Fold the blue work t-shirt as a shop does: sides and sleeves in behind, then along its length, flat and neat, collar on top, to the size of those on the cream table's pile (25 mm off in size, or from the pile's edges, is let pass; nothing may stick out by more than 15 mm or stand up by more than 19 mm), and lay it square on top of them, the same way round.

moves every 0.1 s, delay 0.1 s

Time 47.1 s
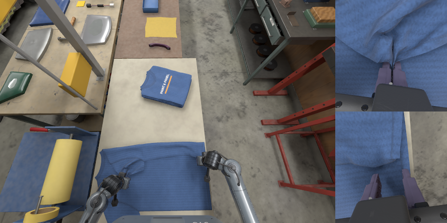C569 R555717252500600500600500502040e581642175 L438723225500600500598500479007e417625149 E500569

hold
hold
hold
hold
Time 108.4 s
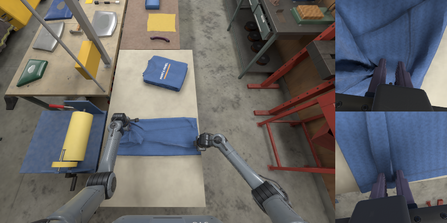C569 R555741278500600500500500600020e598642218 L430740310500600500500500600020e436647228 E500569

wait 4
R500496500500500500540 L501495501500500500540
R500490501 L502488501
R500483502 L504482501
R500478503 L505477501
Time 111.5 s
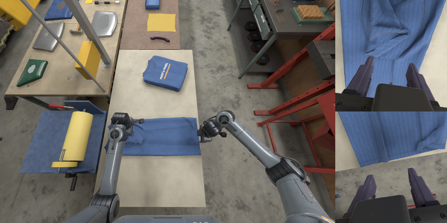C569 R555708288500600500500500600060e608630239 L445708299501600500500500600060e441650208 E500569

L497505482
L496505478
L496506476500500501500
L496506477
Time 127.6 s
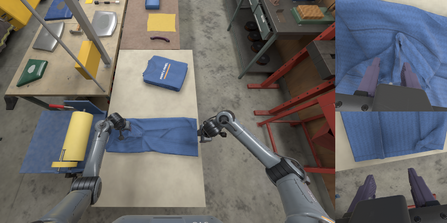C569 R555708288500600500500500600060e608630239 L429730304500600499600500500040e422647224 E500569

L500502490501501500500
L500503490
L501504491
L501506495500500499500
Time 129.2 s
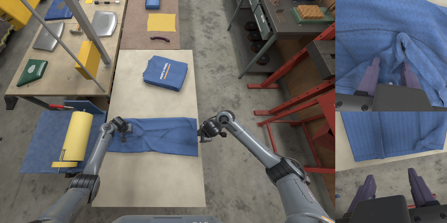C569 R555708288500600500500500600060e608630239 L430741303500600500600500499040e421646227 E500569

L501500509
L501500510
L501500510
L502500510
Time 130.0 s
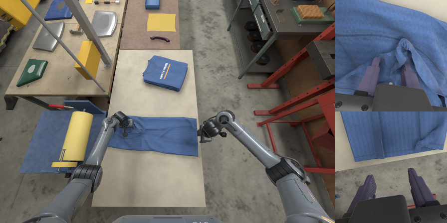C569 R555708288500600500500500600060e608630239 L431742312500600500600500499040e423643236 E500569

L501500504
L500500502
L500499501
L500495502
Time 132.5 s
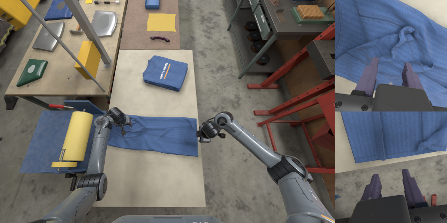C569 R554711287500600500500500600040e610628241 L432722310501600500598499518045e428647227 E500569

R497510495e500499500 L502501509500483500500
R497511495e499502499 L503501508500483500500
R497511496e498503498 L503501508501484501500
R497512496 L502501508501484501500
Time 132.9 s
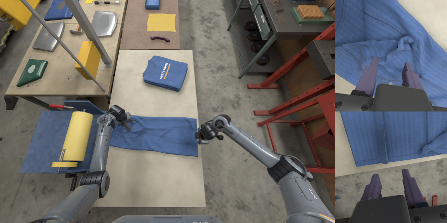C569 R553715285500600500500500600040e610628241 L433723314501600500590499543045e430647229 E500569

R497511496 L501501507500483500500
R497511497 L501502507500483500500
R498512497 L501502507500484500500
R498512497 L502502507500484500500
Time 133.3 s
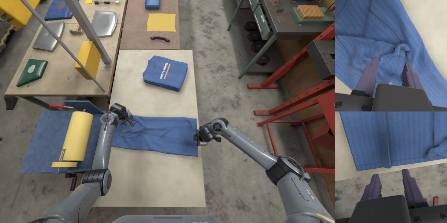C569 R552721284500600500500500600040e608629240 L433723317500600500576500565045e431646231 E500569

R498511498 L502502506500483500500
R498511499 L501502505500483500500
R499512498e494506496 L500502506500484500500
R499512498e494506495 L501503506500484500500
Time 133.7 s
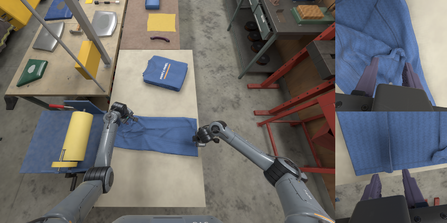C569 R551726283500600500500500600040e607631239 L434724320500600500557500582045e434646234 E500569

R499511499500500500500 L501503505501483500500
R500512500 L501504504500483500500
R500512500 L501505504500484500500
R500510500 L501505505500484501500
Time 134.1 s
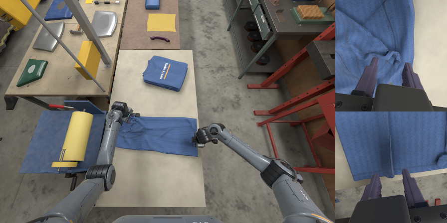C569 R551731282500600500500500600040e605633237 L434726322500600500534500594045e435645236 E500569

R500509499 L500506504500484501500
R500508499 L500506504500485500500
R500507500 L500505502500487500500
R500505500 L501503502501490500500
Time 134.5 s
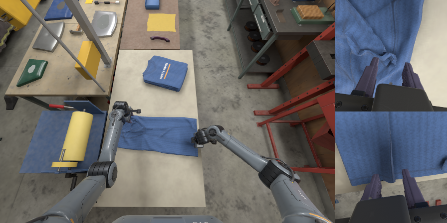C569 R551736282500600500500500600040e604634237 L434728324500600500510500599045e437644239 E500569

R499503500 L501502501501494500500
L500502500500497500500
hold
hold
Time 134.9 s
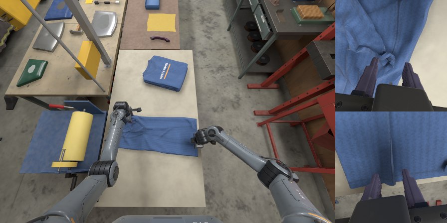C569 R550737282500600500500500600040e603634237 L435730325500600500500500600045e438644239 E500569

hold
R501501500 L499500499500497500495
L498500498500494500500
R500502500 L498501496500490500500
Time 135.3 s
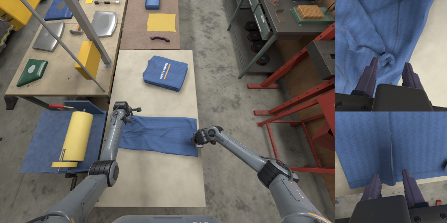C569 R550737282500600500500500600040e603634237 L434730325500600500498500600045e438644239 E500569

R500502500 L497501495500486500500
R500503499 L497502495500485500500
R500503500 L498503496500485500500
R499503500 L498504496499485500500
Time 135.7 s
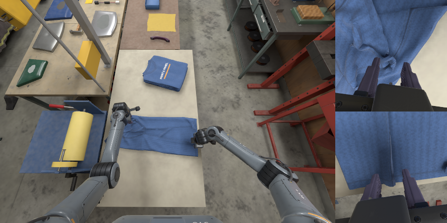C569 R551738282500600500500500600040e603634237 L433730323500600501479500598040e440644238 E500569

R499503500 L497504496499485500500
R500504500 L497504497500485500500
R501504500 L498505496500485500500
R501503500 L498505497500485501500
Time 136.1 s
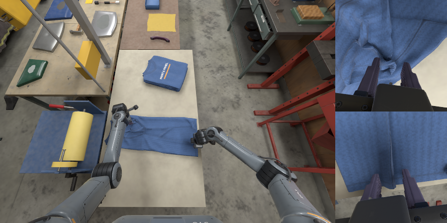C569 R550740282500600500500500600040e602634238 L432732321500600500457500590040e442644237 E500569

R500503500 L498506498500486501500e501500500
R500503500 L499507498500489500500e500500501
R500503499500501499500 L498508498500492500500
R500503500 L499511499
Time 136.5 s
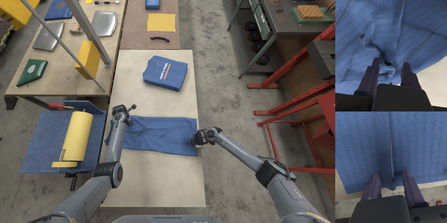C569 R550741282500600500500500600040e601635238 L431735320500600500439500579040e443644238 E500569

R500503500500500500500 L499514499500499500500
R500502500 L499513499
R500501500 L499509500
hold
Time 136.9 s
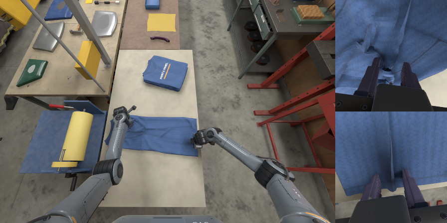C569 R551742282500600500501500600040e601635238 L431740319500600500436500577040e443643241 E500569

L500501500
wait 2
R500500499500500500494 L500500500500500500494
R500500499500500500488 L500500500500500500488
R500501498
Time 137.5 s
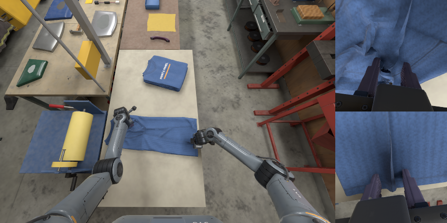C569 R551742282500600500501500600040e601635238 L431741319500600500436500577040e443643241 E500569

R500501498500500500482 L501500499500500500482
R500500498
R500500499500500500483 L501500499500500500492
R500500499
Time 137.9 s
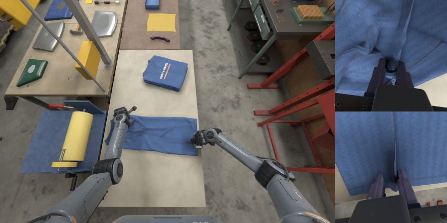C569 R551743281500600500501500600022e601635237 L431741319500600500436500577022e443643241 E500569

R500500499500500500492 L500500499500500500492
R500500498500500500492
R500500498500500500495 L500500499500500500495
hold
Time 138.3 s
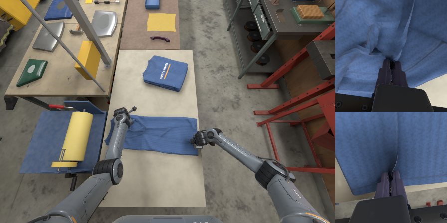C569 R550742281500600500501500600007e601635237 L431741319500600500436500577007e443643240 E500569

R500501499 L501501499
hold
hold
L500500500
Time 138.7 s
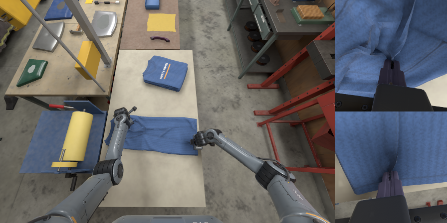C569 R550743280500600500501500600003e601635237 L431741319500600500436500577003e443643240 E500569

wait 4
R500499499 L500497499500501500500
R500498499 L500494497
R501496498 L500490495500502500500
R501495498 L499487494500504500500
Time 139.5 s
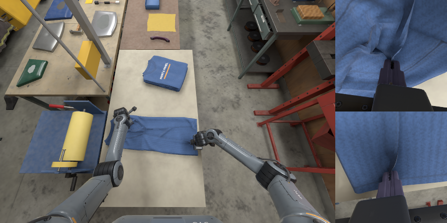C569 R550742280500600500501500600003e602635236 L431739318500600500437500578003e443644239 E500569

R501494497 L499484491500505500500
R501492496 L498480489500505500500
R501491494 L499478486500505500500
R501491494 L499477484500506500500
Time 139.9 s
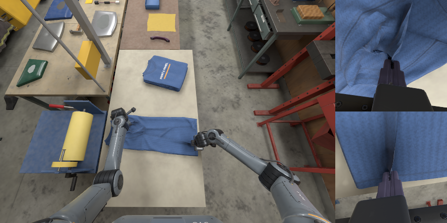C569 R551739278500600500501500600003e604634235 L431731313500600500443500582003e443647230 E500569

R502491493 L499477481500506500500
R501490492500499501500 L498477479499506500500
R501490491 L499477477499506500500
R502490490500500500500 L498477475500506500500
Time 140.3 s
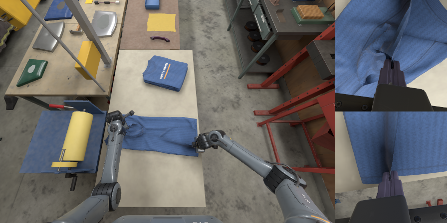C569 R552734275500600500500500600003e607633233 L430720305500600500451500587003e442650218 E500569

R502491489 L498478473500505500500
R502491489 L498480472499505500500
R502492489 L498482472499506500500
R502493489 L498483472500506500500
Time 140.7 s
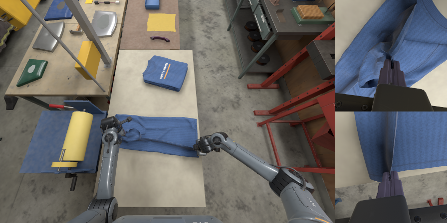C569 R552730270500600500500500600003e611632230 L430711293500600500458500591003e440650205 E500569

R502494488 L498484471500506500500
R501494489 L499485471499506500500
R501495489 L498487472499506500500e505495473
R501496489 L498489473500505500500
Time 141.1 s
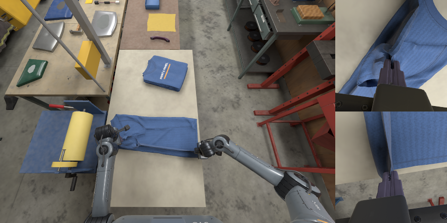C569 R553727265500600500500500600003e614631227 L429704280500600500467500594003e439649192 E500569

R501497490 L499492477500504500500
R502498493 L499494481500504500500
R501499496 L499495487500503500500
R501499496 L500497490500502500500
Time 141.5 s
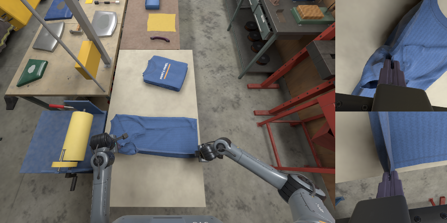C569 R554726262500600500500500600003e616630225 L428700270500600500473500596003e442647181 E500569

hold
L500500499
hold
hold
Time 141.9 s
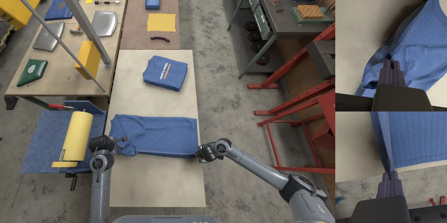C569 R554726261500600500500500600003e616629225 L428700268500600500474500597003e443646179 E500569

hold
hold
hold
hold
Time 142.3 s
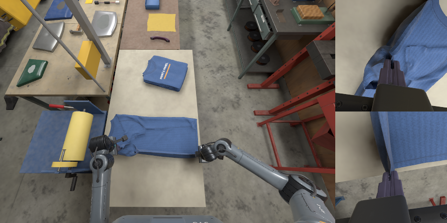C569 R554726261500600500500500600003e616629225 L428700268500600500474500597003e443646179 E500569

hold
hold
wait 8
Le494501500
Le487501501
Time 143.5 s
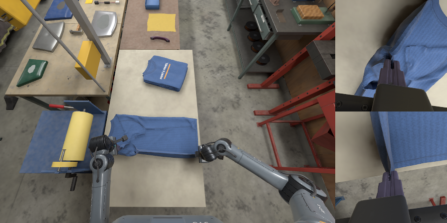C569 R554726261500600500500500600003e616629225 L428700268500600500474500597003e443646179 E500569

Le483500502
Le482500503
Le482500505
Le482501506
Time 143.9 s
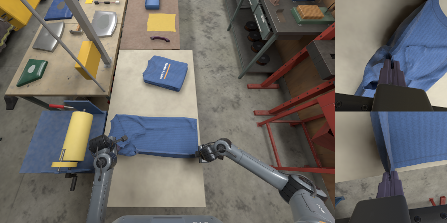C569 R554726261500600500500500600003e616629225 L428700268500600501474499597003e436646179 E500569

Le481501507
Le480500509
Le480499511
Le480499512
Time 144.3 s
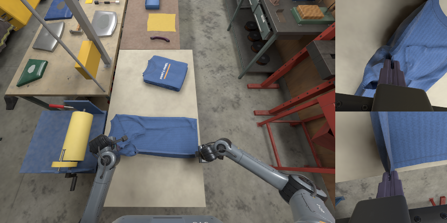C569 R554726261500600500500500600003e616629225 L428700268500600501474499597003e428646182 E500569

Le479499513
R500500499 L499500498499501500500
R500500498 L499500494499502500500e493498499
R501500495 L500500489500503500500e498498492
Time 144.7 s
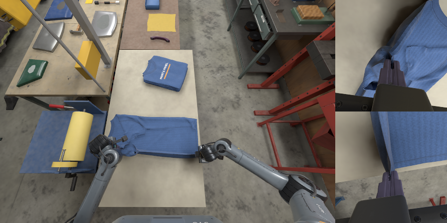C569 R554726261500600500500500600003e616629225 L428700268500600500475500597003e421646187 E500569

R501500493 L500501486500504500500
R501501492 L499502482499505500500
R501501491 L498503479500506500500
R502502489 L498504476500508500500
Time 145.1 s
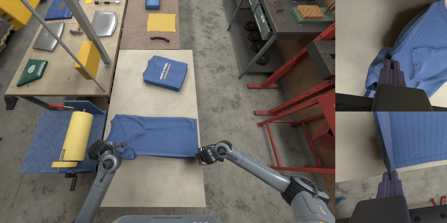C569 R554726257500600500500500600003e617629223 L428700261500600500481500598003e421644181 E500569

R503502488 L500506474500508500500
R501502489 L499507474500508500500
R501503490 L499508474500508500500
R501504489 L499511475500509501500
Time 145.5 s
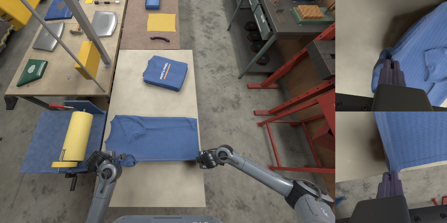C569 R555727253500600500500500600003e619628221 L427703249501600500494500600003e431642170 E500569

R502504489 L499514475500509501500
R502505490 L499511481499506501500
R501506491 L500505492
R499505493 L498501499
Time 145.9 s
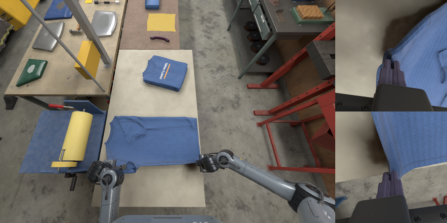C569 R555729248500600500500500600003e620627218 L427708240500600499504501600003e452638164 E500569

hold
hold
hold
hold
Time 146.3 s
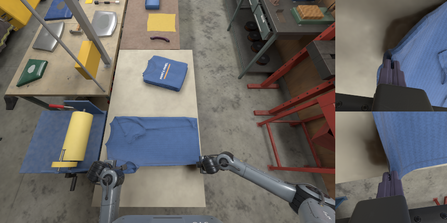C569 R555730247500600500500500600003e621627217 L427708240500600499504501600003e452638164 E500569

hold
hold
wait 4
Le507502505
Le507503508
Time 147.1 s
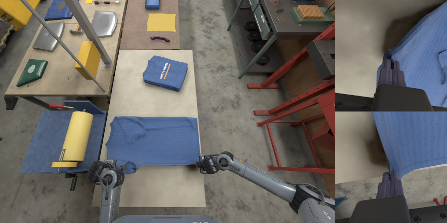C569 R555730247500600500500500600003e621627217 L427708240500600499504501600003e452638164 E500569

R500500501 L500500501e501505507
R500499502 L500498504500500500500e492506506
R500498505 L501497508500498500500e479504502
R499497507 L499496509500498500500e470504501
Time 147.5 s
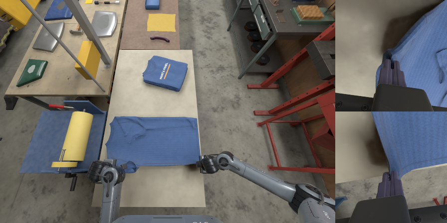C569 R555730247500600500500500600003e621627218 L427707242500600500503500600003e452640166 E500569

R499495508 L500494513500497499500e471505504
R500494511 L501493516500496499500e471504506
R500495512 L501494519500496500500e473504510
R500495513 L501494521501495500500e475506516
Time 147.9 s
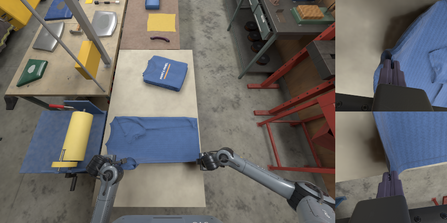C569 R555728251500600500500500600003e620627219 L427705248500600499498501600003e438641167 E500569

R500494515 L501494523501494500500e476507521
R500495515 L501494526500493499500
R500497515 L500496527500493499500
R500498515 L501498527500493500500
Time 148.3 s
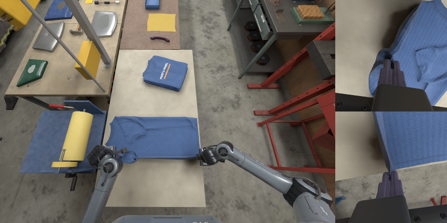C569 R555726258500600500500500600003e619628222 L427702258500600500488500599003e427644176 E500569

R500499514500500499500 L502500526500494500500
R499500514 L501501526501494500500
R499502513 L502504526501493499500
R500503513 L502507525500493500500
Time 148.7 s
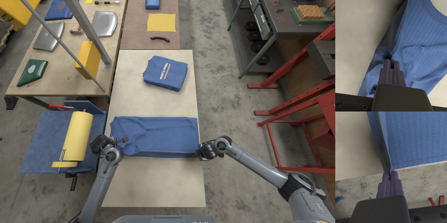C569 R555725264500600500500500600003e616629226 L428703270500600500478500598003e424647188 E500569

R500503513 L501508525500493500500
R500504511 L500509525500493500500
R500505510 L500511524500493500500
R500505511 L500512524501493500500
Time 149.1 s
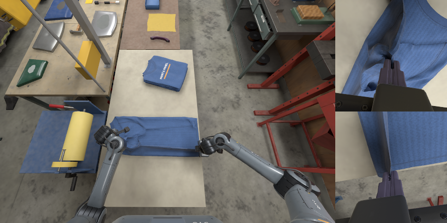C569 R555727269501600500500500600003e614630229 L428707281501600500468500595003e429649199 E500569

R500506511 L501514523501493500500
R500507510 L501516522500493501500
R500508509 L501518521500493501500
R500508509 L500519520500493500500
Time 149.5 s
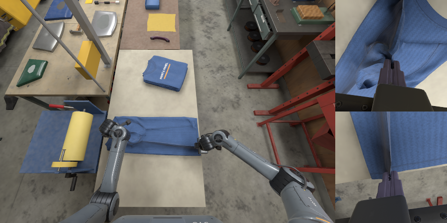C569 R555730274501600500500500600003e611631231 L429714292500600500458500591003e440650210 E500569

R501508509 L501521520500492500500
R500509509 L501522520500492501500
R500510508 L501521518501493501500
R500510507 L500521516501494501500e511495517
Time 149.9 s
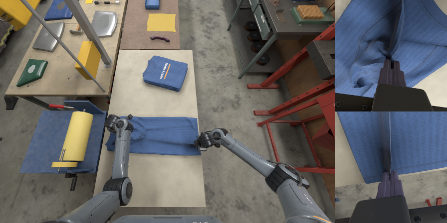C569 R555734278501600500500500600003e608632233 L429723300501600500448501585003e453648223 E500569

R500509506 L501520513500494500500e503497513
R499507505 L500516510500495500500e499498509
R500506504 L500512508501497500500e499498506
R500505502 L500511506501498500500e500498506
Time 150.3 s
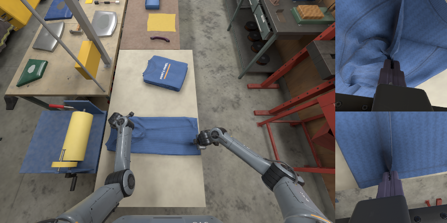C569 R555738281501600500500500600003e606633235 L430731306500600500441500581003e455646230 E500569

R500504501 L501509504500498500500
R500503502 L501506503500498500500
L500503502
hold
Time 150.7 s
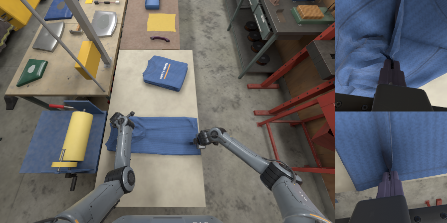C569 R555739281501600500500500600003e605634236 L430735308500600500439500579003e455645233 E500569

hold
L500500500
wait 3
R500501501 L500502501
R500502502 L499504501500499500500
R500502503 L499505501
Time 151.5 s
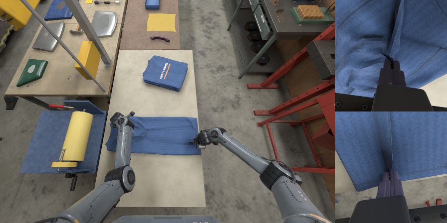C569 R555740282501600500500500600003e605634236 L430736308500600500439500579003e455645233 E500569

R500503503 L500506502
R500503503500500501500 L500507502
R500503504 L499508501
R500503504 L499506501
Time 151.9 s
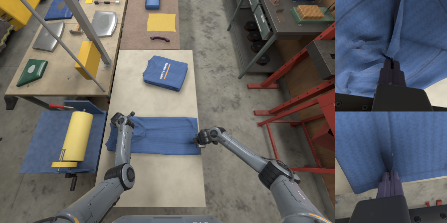C569 R555741283500600500500500600003e604634237 L429738309500600500438500579003e455644235 E500569

L500504501
L499502501
hold
hold
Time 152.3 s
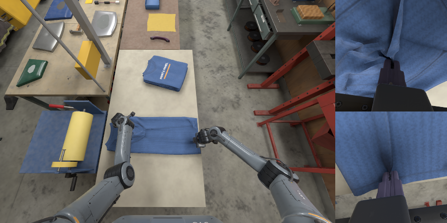C569 R555741284500600500500500600003e603634237 L429740309500600500438500579003e454644236 E500569

hold
R500501501500500500513 L500500499500500501512
hold
R499500500
hold
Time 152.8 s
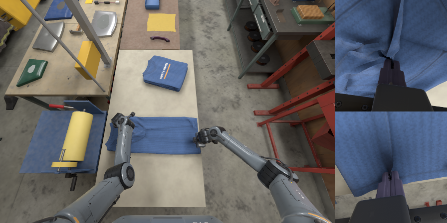C569 R555742284500600500500500600011e603634237 L429740309500600500438500579003e455644236 E500569

hold
hold
R500497500 L500497501
R500494501 L500494501500501500500
